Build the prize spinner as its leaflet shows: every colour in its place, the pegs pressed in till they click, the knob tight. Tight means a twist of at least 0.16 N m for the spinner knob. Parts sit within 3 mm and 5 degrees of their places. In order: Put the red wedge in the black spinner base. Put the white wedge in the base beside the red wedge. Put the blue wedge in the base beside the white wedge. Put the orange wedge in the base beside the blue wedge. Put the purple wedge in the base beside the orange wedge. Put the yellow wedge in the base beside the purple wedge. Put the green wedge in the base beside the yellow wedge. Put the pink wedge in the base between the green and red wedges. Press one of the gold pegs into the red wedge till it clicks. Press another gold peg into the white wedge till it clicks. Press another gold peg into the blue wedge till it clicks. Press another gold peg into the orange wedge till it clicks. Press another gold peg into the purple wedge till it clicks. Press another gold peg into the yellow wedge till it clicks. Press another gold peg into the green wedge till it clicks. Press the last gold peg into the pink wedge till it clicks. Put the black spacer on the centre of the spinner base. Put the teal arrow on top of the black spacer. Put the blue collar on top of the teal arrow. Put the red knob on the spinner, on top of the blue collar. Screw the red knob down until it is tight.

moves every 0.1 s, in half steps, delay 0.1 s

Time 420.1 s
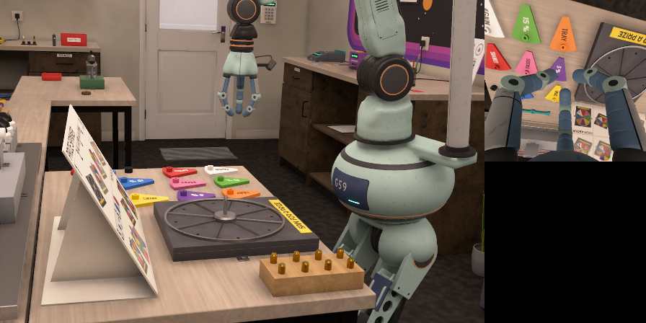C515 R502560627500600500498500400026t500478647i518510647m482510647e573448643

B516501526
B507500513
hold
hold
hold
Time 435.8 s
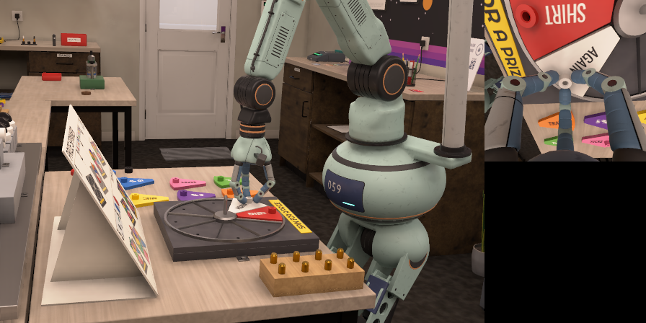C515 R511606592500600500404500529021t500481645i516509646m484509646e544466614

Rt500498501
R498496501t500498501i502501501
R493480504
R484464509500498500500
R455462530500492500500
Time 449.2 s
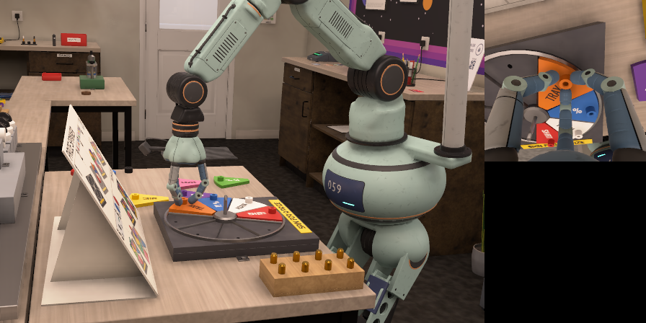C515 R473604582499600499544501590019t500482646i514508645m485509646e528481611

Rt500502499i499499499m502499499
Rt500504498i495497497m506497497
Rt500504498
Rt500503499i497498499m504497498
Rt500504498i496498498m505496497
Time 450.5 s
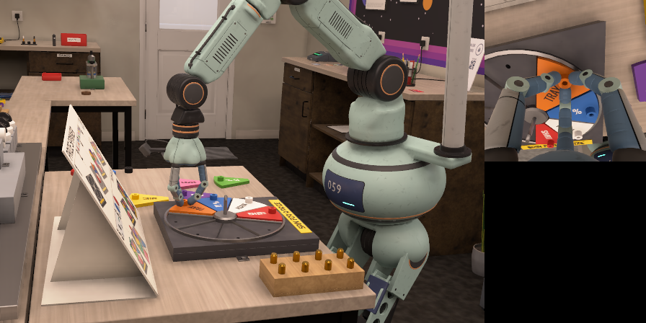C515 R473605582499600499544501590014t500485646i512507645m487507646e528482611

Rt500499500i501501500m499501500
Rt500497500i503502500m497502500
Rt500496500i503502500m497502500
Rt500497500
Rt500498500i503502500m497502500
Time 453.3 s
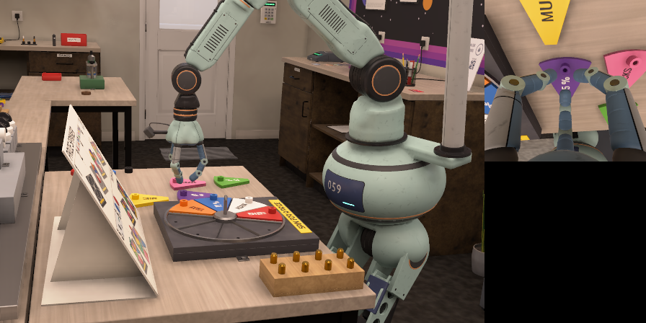C515 R470604623500600500536500593027t500478647i519511646m481511646e526475631

R499538498
R499534498t500505500i496498501m503498501
R500524500
R500514500t500505500i495497500m504498500
R500506500t500504500i495497500m505497500
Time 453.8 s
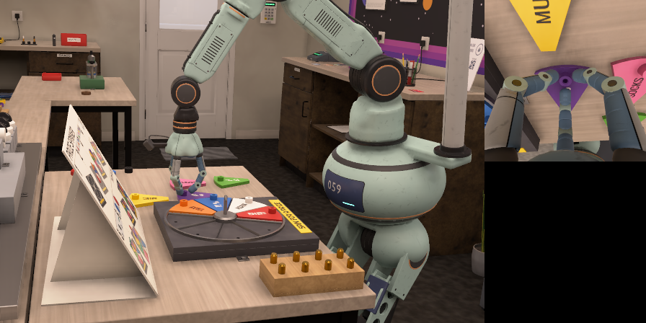C515 R470612623500600500536500593022t500482647i516510647m483510647e522480630

Rt500503499i495497498m504498498
Rt500506497i492495496m508495496
Rt500507496i490495494m509494495
Ri491495495
hold
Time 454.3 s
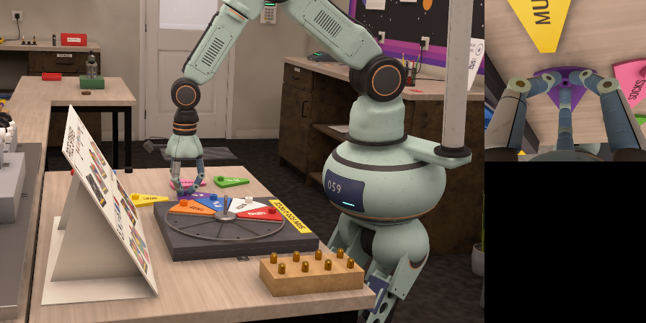C515 R469613623500600500536500593013t500486646i512507646m487508646e521481630

R500496500t500507497m509495495
R499476498
R500452491500498500500i491494495m510495495
R501432465
R502426435500498500500
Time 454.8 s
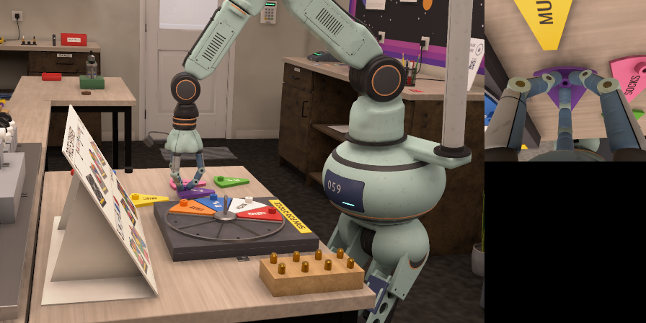C515 R469607622500600500536500593013t500486646i512507646m487507646e524478630

R502440407500496500500
R503462391500494500500
R503480383
R502488382500496500500
R501496380499494498500
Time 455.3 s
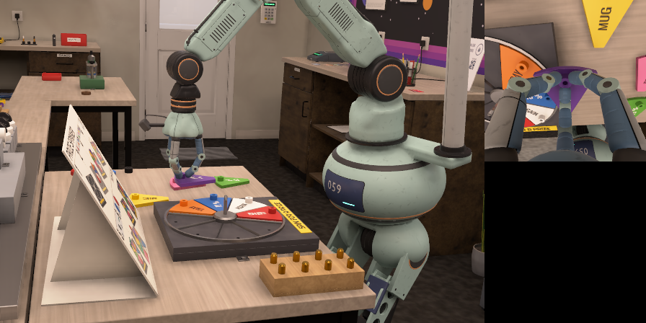C515 R470594597499600500532500595013t500486646i512507646m487507646e531474620

R502502382
R503512383498496501500
R503520395498496501500
R502530426500496500500
R500534459
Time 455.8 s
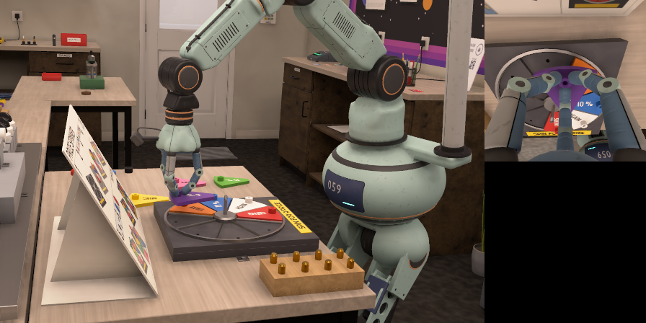C515 R471596566499600500528500596013t500486646i512507646m487507646e530484605

R500522484
hold
R500500500
R500500500498500501500
hold
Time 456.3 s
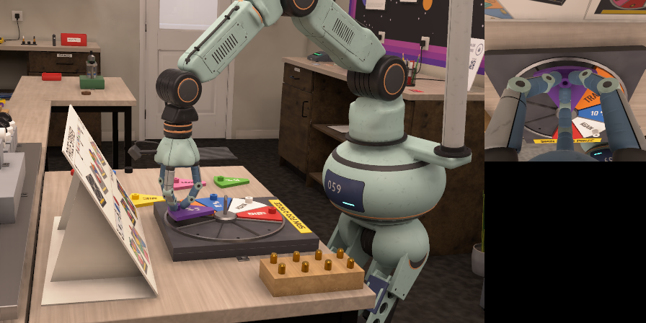C515 R471600560499600500527500596013t500486646i512507646m487507646e529488601

hold
hold
R498506501500502500500
R497514499
R497520499500502500500
R500520500t500506497i492496496m507496496
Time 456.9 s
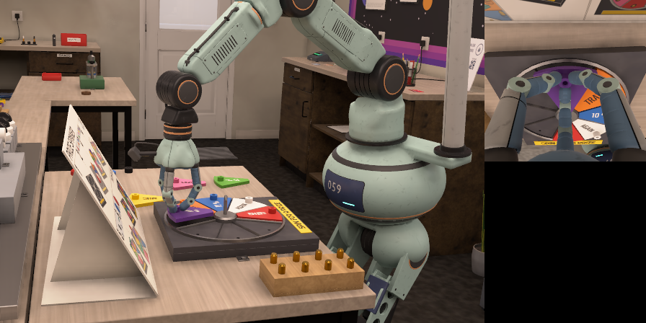C515 R471602560499600500528500596013t500486646i512507646m487507646e529489601

R501514502t500502499i497499499m502499499
R500506500t500499500i501500500m499501500
R500504500t500496500i503501500m498501500
Rt500495500i504502500m496502500
Rt500494500i506503500m495503500
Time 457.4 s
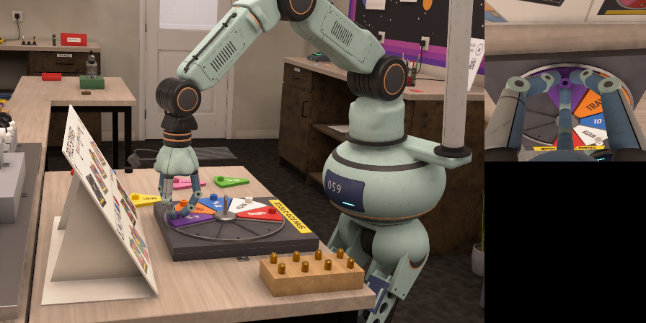C515 R471605560499600500529500596017t500484646i514508647m485508646e528491601

Ri504503500m497502500
hold
hold
R496478505
R491456517
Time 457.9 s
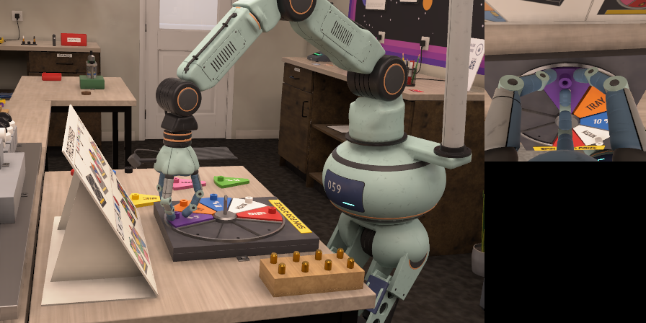C515 R471605560499600500529500596027t500478646i519511646m482511646e528491601

R472456548500502500500
R454470581500504500500
R441484600500506500500
R435494608500506500500
R435502608500506500500
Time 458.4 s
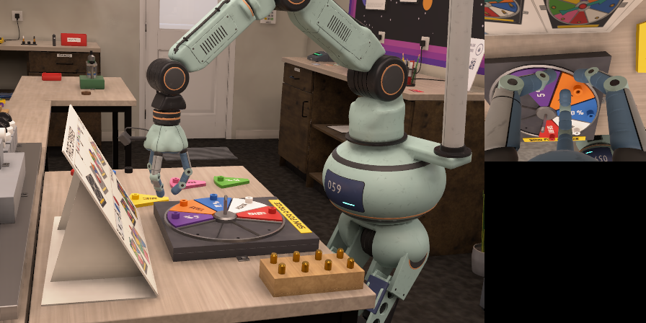C515 R462596576499600500532501595027t500478646i519511646m482511646e526485610

R436510607502506499500
R438522606502506499500
R441530600
R455530578500502500500
R469524552
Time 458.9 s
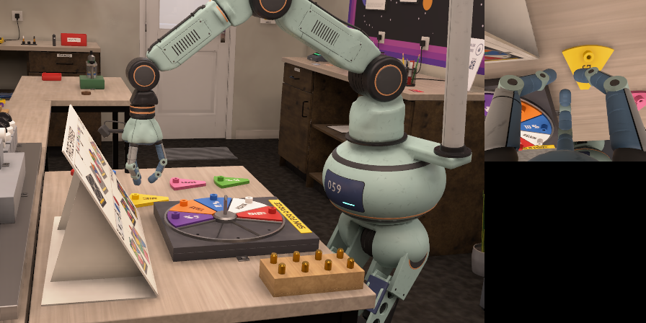C515 R445600605500600500536500593027t500478646i519511646m482511646e516492623

R485514527501502502500
R495504507
hold
hold
hold
R500516500
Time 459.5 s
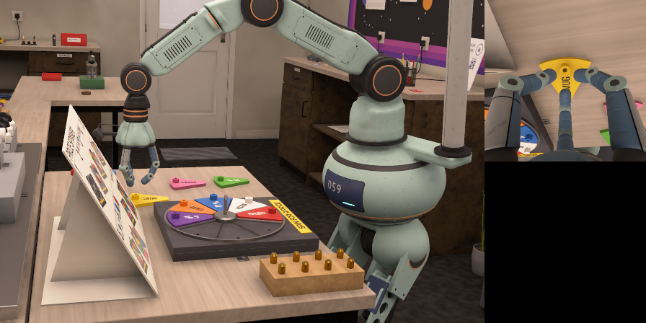C515 R440603612500600500537500593028t500478646i519511646m482511646e513495627

R500532500
R499538498
R499534498t500504500i496498500m503498500
R500524500
R500516500i496497500m503498500
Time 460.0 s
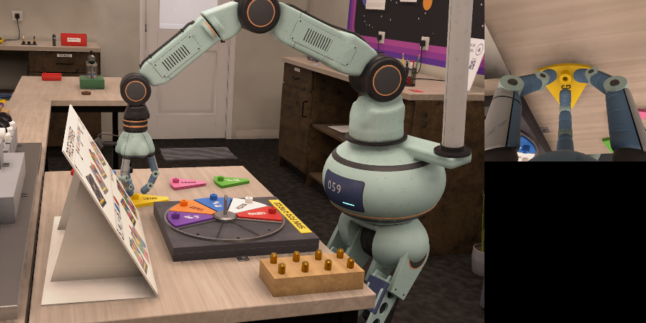C515 R440610612500600500537500593026t500479646i518511647m482510646e511500626

R500506500t500504500i496497500m504498500
Ri496498500
Rt500504500m503498500
Rt500501499i497498498m502499498
Rt500503498i493496496m506496496
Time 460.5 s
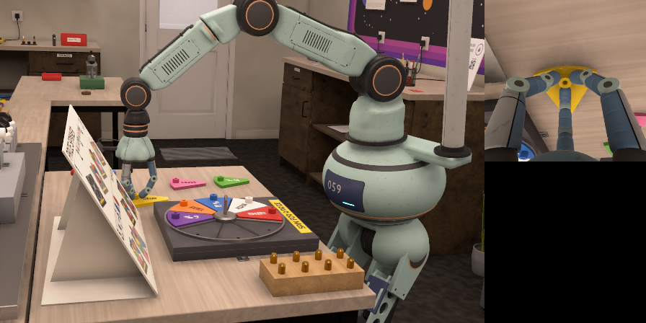C515 R440612612499600500537500593015t500484646i513508647m486508647e510501626

Rt500507496i489494493m510494494
R500496500i490495495
R502472499i491495495m509496496
R505444493500496500500
R517418472500488500500
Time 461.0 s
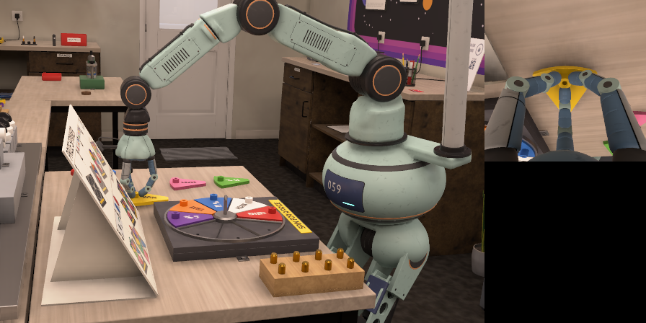C515 R440610612499600500537500593013t500485645i512507646m487507645e511499626

R532406450500482500500
R549420424500472500500
R561444408502464499500
R566466396501462497500
R568484393499460498500
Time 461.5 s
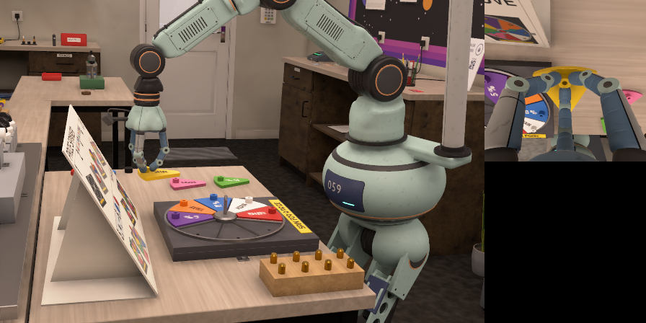C515 R451590596499600500517500599013t500485645i512507646m487507646e522484620

R568498393500458500500
R570506392500456500500
R570514392499458498500
R569524394499458498500
R565536399499460498500
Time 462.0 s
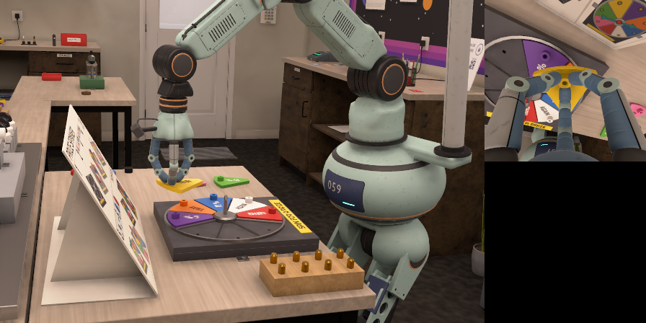C515 R469589567499600500478500598013t500485645i512507646m487507646e531481607

R561544406500466500500
R549542424500478500500
R533534449497490499500
R516518475
Ri492494495
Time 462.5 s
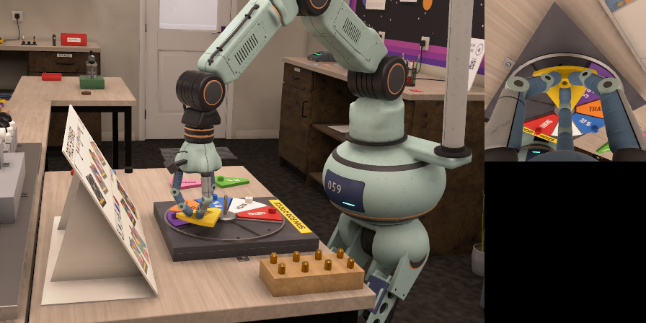C515 R484600545499600500454499589013t500485645i512507646m487507646e535488594

R500500500500500500500
hold
hold
hold
R497506499
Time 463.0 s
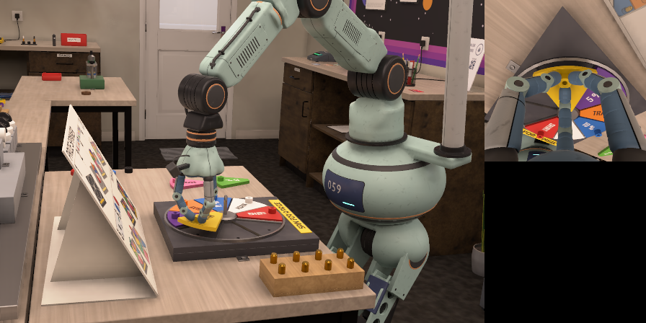C515 R484600543499600500453500588013t500485645i512506646m487507646e536489593

R495514498
R497520499
R501520502t500505498i494496497m507497497
R501514502t500502499i498499499m502499499
R500508500t500499500i501500500m499500500
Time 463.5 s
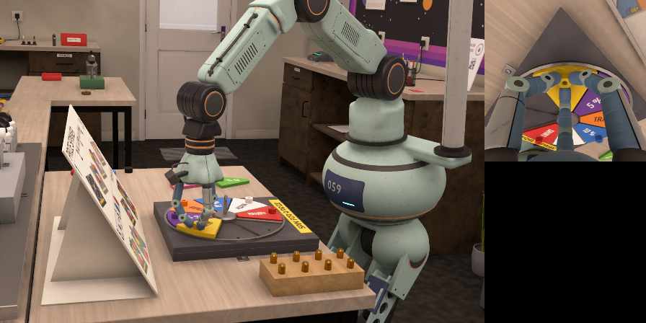C515 R484604543500600500453500588013t500485645i512507646m487507646e534491593

R500504500t500497500i503501500m497501500
Rt500496500i503502500m497502500
hold
Ri503502500m498502500
Rt500498501i503502501m498501501
Rt500498501m498501501
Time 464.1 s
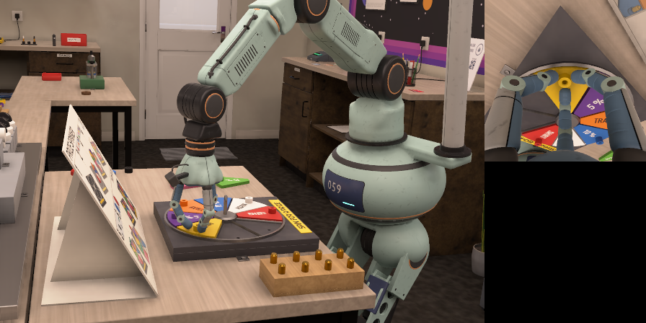C515 R484605544499600500453500588021t500481645i515509646m483509646e534491592

R498498501t500498501i502501501
R499480507m499501500
R502462520
R505460557500504500500
R507470595500506500500
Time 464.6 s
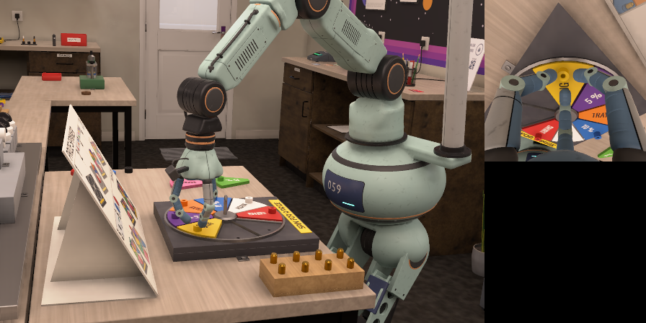C515 R484601545499600500453500588027t500479647i518510647m481511647e535488594

R509480614500508500500
R510488623500508500500
R510494628502508499500
R509496626502508499500
R509500626502510499500
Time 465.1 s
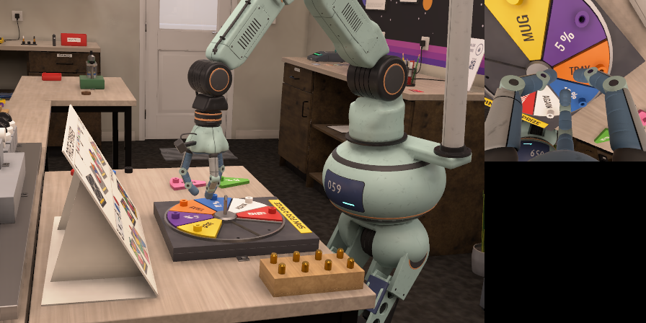C515 R486596576499600499460500591027t500479647i518510647m481511647e538472610

R511502625502510499500
R509502626502508499500
R509504626502508499500
R509508626502510499500
R509510626502510499500
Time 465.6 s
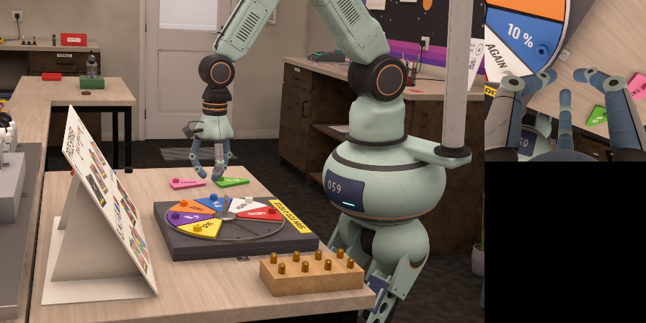C515 R489597610499600499467501595027t500479647i519510647m481511647e539465626

R510512628501508502500
R511514625501508502500
R510520623502508499500
R508524615502506499500
R506520593502504499500
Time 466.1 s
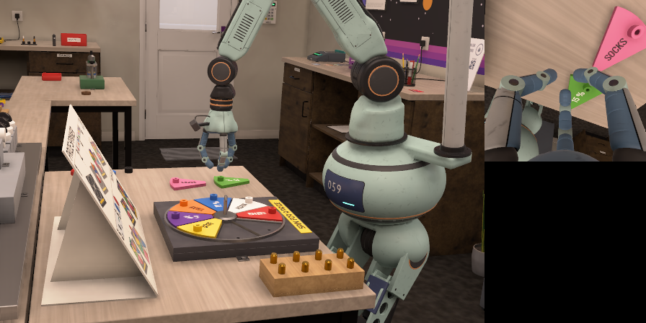C515 R492600644499600499475501597027t500479647i519510647m481511647e536464641

R505516566
R504510535
hold
hold
hold
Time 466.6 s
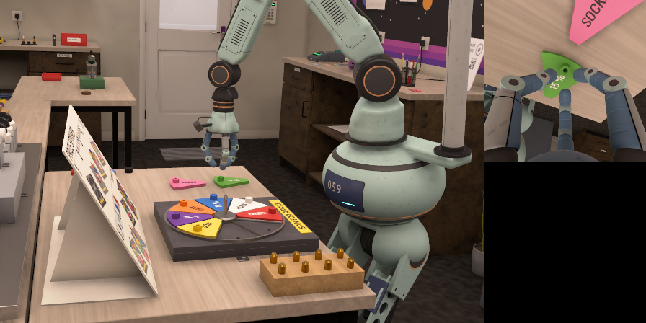C515 R493604660500600499477501597027t500479647i519510647m481511647e533466649

hold
R498516501
R498530501
R498536501
R500534500t500505500i495497500m504497500
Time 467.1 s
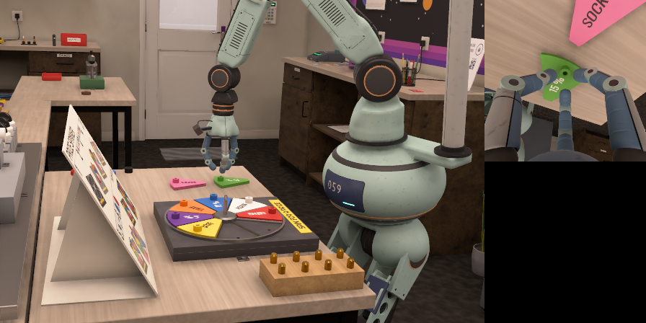C515 R493607660500600500477500597027t500479647i519510647m481511647e531468649

R500524500
R500514500t500505500i495497500m504497500
Rt500504500i496498500m505498500
R500502500t500503499i495498498m504498498
Rt500506497i492495495m508496496
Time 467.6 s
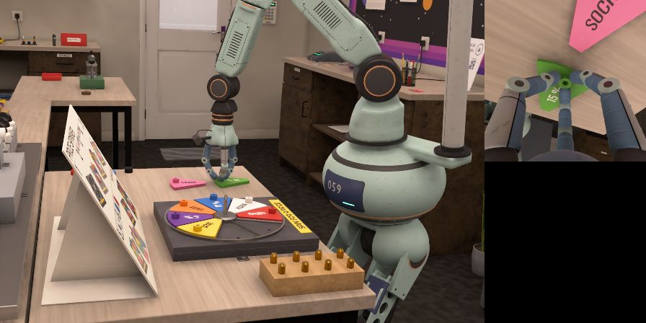C515 R492613660500600500477500597016t500484647i513507647m485508647e527471649

Rt500507496i490494494m509495494
Rt500505497i493496496m507496496
Rt500504498
R502496499i493497497
R502474495
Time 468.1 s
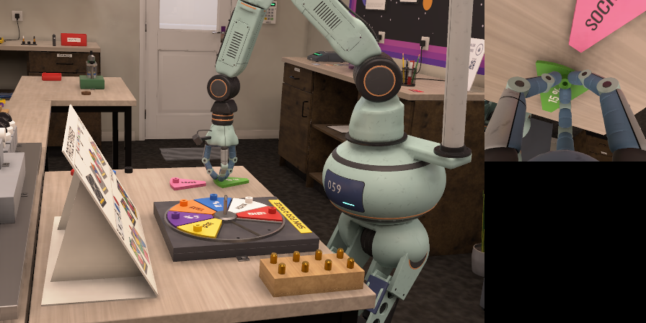C515 R492613660500600500477500597013t500486646i512506646m487508646e527471650

R505450484500494500500
R515438453500480500500
R525438419500468500500
R533450396500460500500t500506498i491497496m508494496
R540468388500458500500t500507497i490496495m509494495
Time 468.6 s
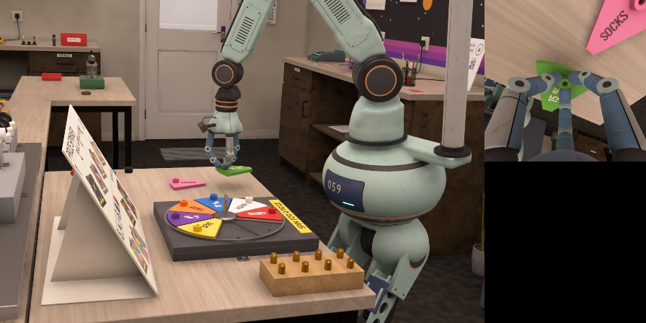C515 R496601650499600500464500593013t500485646i512506646m487508646e538462643

R543480386499456498500m510494495
R543486386499456498500
R542490384499456498500t500507497
R539494382499454498500
R535496379499454498500
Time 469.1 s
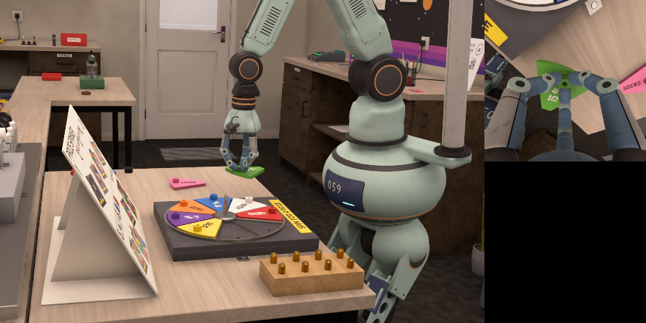C515 R506595622499600500433499574012t500486646i511506646m486507646e549457630

R532498378497454499500
R529500376497454499500
R521502375499454498500
R512506374499454498500
R504508374497454499500
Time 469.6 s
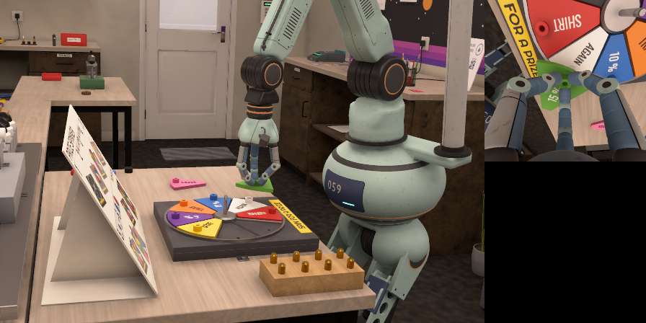C515 R515594586499600501407499536012t500486646i511506646m486507646e553459616

R494508375498454501500
R481510377498456501500
R468514383499458498500
R458518393499462498500
R459524420497472499500
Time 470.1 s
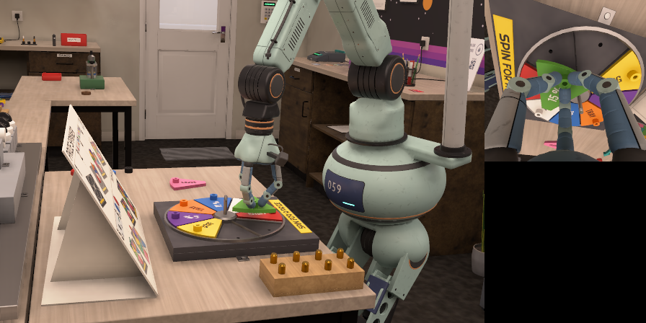C515 R513596556499600501400499499012t500486646i511506646m486507646e549471599

R468524451498482501500
R481514479
R494504494498498501500t500506497i493497496m509494495
Rt500504498i494498497m507495496
hold
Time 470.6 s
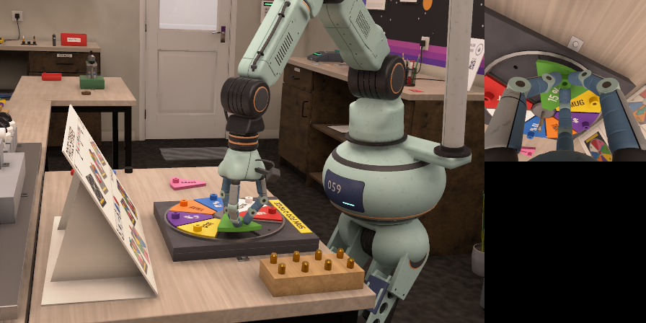C515 R505600541500600500402500480012t500486646i511506646m486507646e545480592

hold
R499508498i494498498
R500514496500498500500
R501520497
R500520500t500504498i496498498m506497497
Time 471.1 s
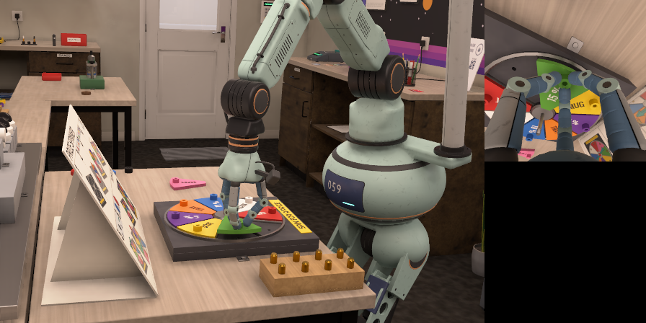C515 R505602540500600500402500479013t500486646i511507646m486507646e545481591

R498516501t500501499i499499499m502499499
R498508501t500499500i501501500m499500500
Rt500497500i503502500m497501500
Rt500495500i504503500m496502500
Rt500494500i506504500m495503500
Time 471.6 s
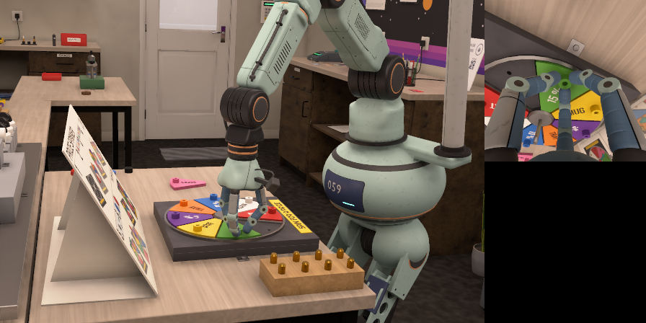C515 R505605540500600500402500479016t500484646i513507646m485508646e544483590

Rm498502500
hold
hold
R498472505
R493446516500502500500
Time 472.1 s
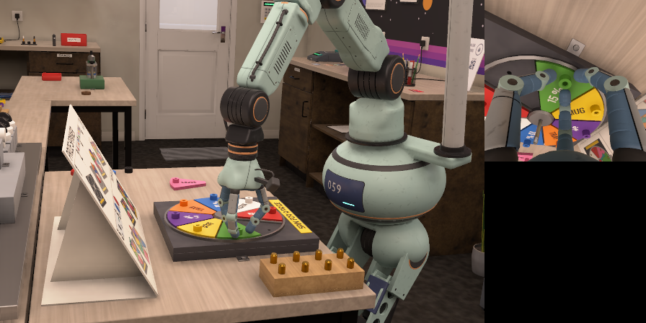C515 R505605541500600500402500479028t500478646i519511646m481510646e544483590

R480436550
R469444587500504500500
R456460610500506500500
R452476619502506499500
R452486622502506499500
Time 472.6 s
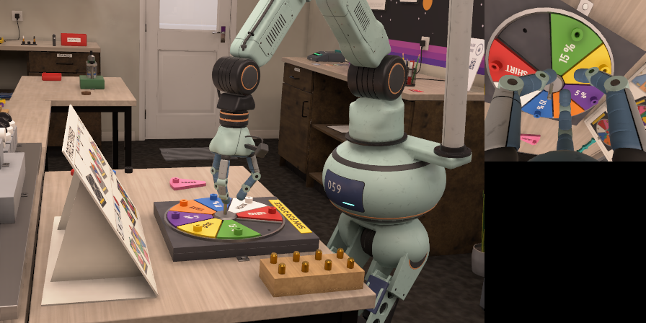C515 R499591557499600499402499482028t500478646i519511646m481511646e545471603

R452492622502506499500
R453498623501506502500
R452502622501506502500
R452506622502506499500
R452510622502506499500
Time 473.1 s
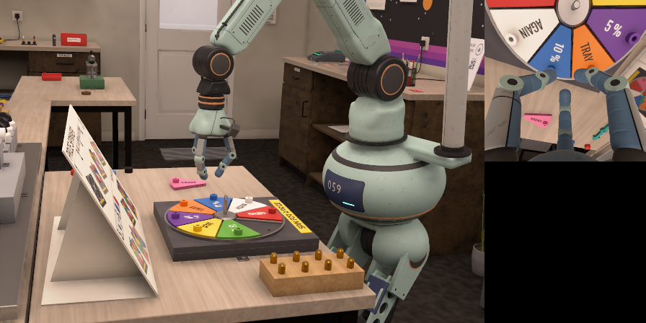C515 R486590590499600499401499487028t500478646i519511646m481511646e541466619

R452514622503506501500
R453518621501506502500
R453522621500506500500
R452528619502506499500
R453536616503506501500
